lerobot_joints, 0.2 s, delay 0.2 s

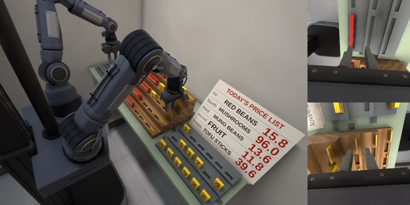R joints -11 35 -3 95 -22 55 -69, 493 -167 115, 1 0 -100, -100 -2 -1, 27. L joints 15 15 3 106 -24 58 -89, 409 330 156, 0 0 -100, 100 1 0, 27. Torso joints 541. Base. Camera 26 -630 737, 45 59 -67, 83 -55 8
{"right_j1.pos": -10.8, "right_j2.pos": 35.3, "right_j3.pos": -3.2, "right_j4.pos": 94.8, "right_j5.pos": -22.5, "right_j6.pos": 54.5, "right_j7.pos": -68.9, "right_grip.pos": 25, "left_j1.pos": 14.6, "left_j2.pos": 14.7, "left_j3.pos": 2.8, "left_j4.pos": 105.7, "left_j5.pos": -24.0, "left_j6.pos": 57.7, "left_j7.pos": -88.7, "left_grip.pos": 25, "t1.pos": 541.5, "forward.pos": 0.0, "left.pos": 0.0, "turn_left.pos": 0.0}

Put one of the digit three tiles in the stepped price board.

{"right_j1.pos": 0.1, "right_j2.pos": 38.0, "right_j3.pos": -3.9, "right_j4.pos": 89.1, "right_j5.pos": -22.4, "right_j6.pos": 53.5, "right_j7.pos": -80.6, "right_grip.pos": 25, "left_j1.pos": 14.6, "left_j2.pos": 14.7, "left_j3.pos": 2.8, "left_j4.pos": 105.7, "left_j5.pos": -24.0, "left_j6.pos": 57.7, "left_j7.pos": -88.6, "left_grip.pos": 25, "t1.pos": 541.5, "forward.pos": 0.1, "left.pos": -0.1, "turn_left.pos": 0.0}
